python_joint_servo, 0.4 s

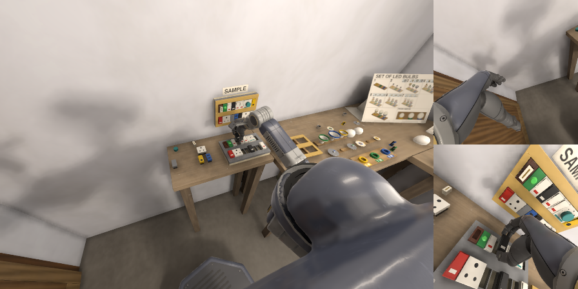R joints 79 53 -65 93 42 -72 13, 509 -464 82, 7 -3 -100, 96 -27 8, 39, tips 15 19 124, 24 73 125, 6 73 125, -10 43 56, -22 41 51. L joints 83 93 -46 114 92 -97 32, 390 321 315, 0 0 -100, -100 0 0, 96, tips 15 12 123, 21 -106 124, 4 -106 125, -13 -107 122, -28 -104 102. Torso joints 521. Base. Head -35 45. Camera 100 -47 586, 59 -40 -70, -57 -82 0
right.servo_j([1.385, 0.932, -1.128, 1.628, 0.731, -1.251, 0.222])
right.gripper.move(0.039)
right.move_thumb(0.015, 0.019, 0.124)
right.move_index(0.024, 0.073, 0.125)
right.move_middle(0.006, 0.073, 0.125)
right.move_ring(-0.010, 0.043, 0.056)
right.move_little(-0.022, 0.041, 0.051)
left.servo_j([1.447, 1.631, -0.803, 1.987, 1.600, -1.699, 0.553])
left.gripper.move(0.096)
left.move_thumb(0.015, 0.012, 0.123)
left.move_index(0.021, -0.106, 0.124)
left.move_middle(0.004, -0.106, 0.125)
left.move_ring(-0.013, -0.107, 0.122)
left.move_little(-0.028, -0.104, 0.102)
torso.move(0.521)
base.move(0.000, 0.000, 0.000)
head.move(-0.604, 0.778)

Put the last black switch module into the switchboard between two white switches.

right.servo_j([1.401, 0.903, -1.163, 1.608, 0.710, -1.201, 0.199])
right.gripper.move(0.024)
right.move_thumb(0.016, 0.036, 0.121)
right.move_index(0.023, 0.064, 0.123)
right.move_middle(0.006, 0.064, 0.122)
right.move_ring(-0.010, 0.042, 0.057)
right.move_little(-0.021, 0.041, 0.052)
